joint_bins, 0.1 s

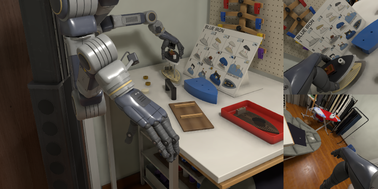R joints 41 4 19 127 22 -100 -31, 302 -419 1040, 0 0 -100, 94 -34 0, 96, tips 15 -12 123, 21 106 124, 4 106 125, -13 107 122, -28 104 102. L joints -51 -49 89 90 61 -53 -25, 276 581 939, -1 4 -100, -95 -32 0, 75, tips 15 -5 125, 23 -94 127, 6 -95 125, -10 -42 56, -22 -41 51. Torso joints 718. Base. Camera 394 -1030 1441, -16 90 -41, 99 16 -4

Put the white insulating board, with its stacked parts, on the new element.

128 128 128 128 128 128 128 255 128 128 128 128 128 128 128 128 128 128 128 128 128 128 128 128 129 127 126 128 130 127 161 128 128 128 128 128 128 128 128 128 128 128 128 128 128 128 128 128 128 128
